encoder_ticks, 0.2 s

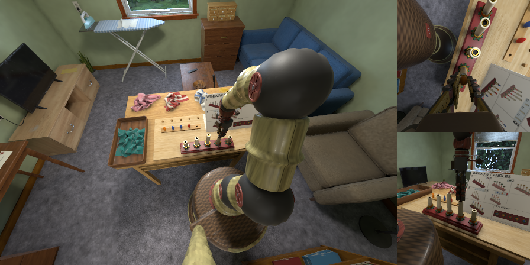R joints 27 -9 37 118 0 34 -120, 366 -167 184, 0 0 -100, 100 5 0, 20. Torso joints 249. Camera 36 159 925, 46 -24 -85, -45 -89 0
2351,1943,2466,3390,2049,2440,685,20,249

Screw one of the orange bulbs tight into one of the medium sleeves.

2353,1944,2466,3390,2050,2441,881,13,249
